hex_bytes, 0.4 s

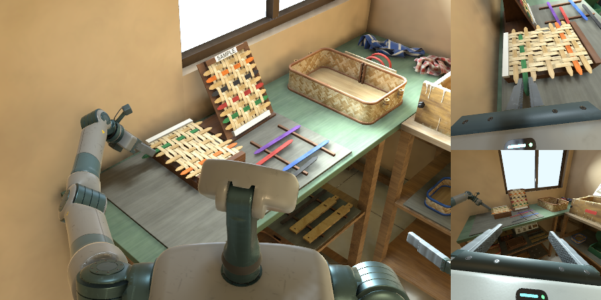R 479 922 905, -35 25 90, 93 20 31, 128. L -260 1109 1488, 49 74 46, 68 0 -73, 15. Base. Camera 2030, 0 60 80, 100 1 0

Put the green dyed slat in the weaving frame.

800800800800800800000800800800800800800FF88007FD802
